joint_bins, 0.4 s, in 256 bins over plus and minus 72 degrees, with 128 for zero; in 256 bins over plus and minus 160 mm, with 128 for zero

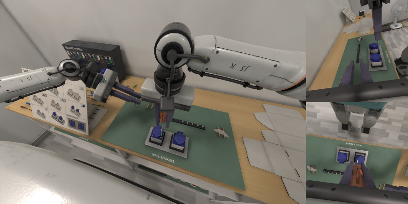R joints 95 5 -81 101 -84 98 -84, 345 51 221, 1 0 -100, -1 100 0, 25. L joints 47 81 -52 117 -54 48 -69, 430 187 215, 26 -79 -55, -96 -18 -19, 20. Torso joints 377. Base. Camera 144 24 545, 64 21 -74, 31 -95 0

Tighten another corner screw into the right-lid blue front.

133 129 124 129 131 123 219 0 128 128 128 128 128 128 128 40 127 128 128 128
